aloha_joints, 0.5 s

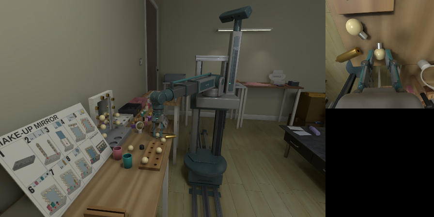R joints 33 87 113 119 1 -86 -33, 639 -375 23, 4 0 -100, 0 -100 0, 27. Torso joints 573. Base. Camera 1605 -189 492, -94 -15 -29, -16 99 1
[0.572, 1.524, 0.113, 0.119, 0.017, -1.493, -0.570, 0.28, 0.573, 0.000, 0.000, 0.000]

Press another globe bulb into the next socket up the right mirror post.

[0.576, 1.557, 0.113, 0.119, 0.016, -1.525, -0.539, 0.00, 0.573, 0.000, 0.000, -0.001]
